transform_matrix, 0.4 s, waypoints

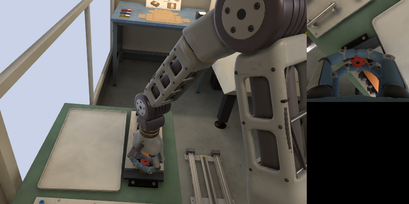R 531 -348 889, 0 0 -100, 87 -49 0, 0, tips 19 -9 129, 18 4 128, -18 9 129, -18 -4 128. Base. Camera 577 201 1518, -7 -83 -56, -99 2 10
matrix: 0.489 0.872 0.003 0.531 0.872 -0.489 0.002 -0.348 0.003 0.002 -1.000 0.889; gripper: 0.000; thumb: 0.019 -0.009 0.129; index: 0.018 0.004 0.128; middle: -0.018 0.009 0.129; ring: -0.018 -0.004 0.128
base: 0.000 0.000 0.000

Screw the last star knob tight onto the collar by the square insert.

matrix: 0.995 0.099 0.003 0.532 0.099 -0.995 0.000 -0.348 0.003 0.001 -1.000 0.890; thumb: 0.018 0.002 0.122; index: 0.018 -0.009 0.119; middle: -0.018 -0.008 0.118; ring: -0.018 0.009 0.119
base: 0.000 0.001 0.000
